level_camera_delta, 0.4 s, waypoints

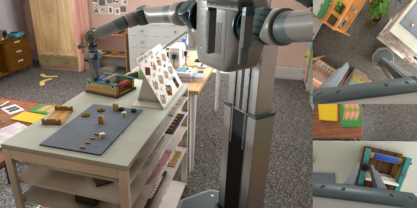R -396 592 1893, 0 100 0, 45 0 89, 39. L 183 202 839, 0 100 0, -45 0 89, 128. Base. Camera 698, -1 38 92, 100 2 0

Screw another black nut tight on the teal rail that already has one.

R500500500500499500461 L500500500500500500500 B500500500
